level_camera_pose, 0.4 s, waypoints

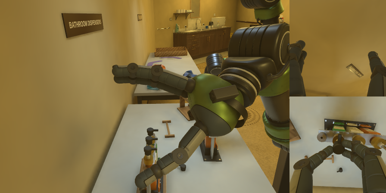R 293 443 948, 0 100 0, 8 0 -100, 15, tips 0 -17 144, 12 16 146, -12 15 146. L -23 131 240, -98 8 -19, 19 73 -66, 126, tips 0 75 145, 12 -74 147, -12 -74 147. Base. Camera 653, -2 37 93, 100 7 0
R573611487500600500508500400015t500500500i500500500m500500500 L494533310402508481519573434126t500500500i500500500m500500500 B500500500

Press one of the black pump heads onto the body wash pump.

R573612487499600501508501400000t500529484i500474488m500475488 L494533310402508481519572434126
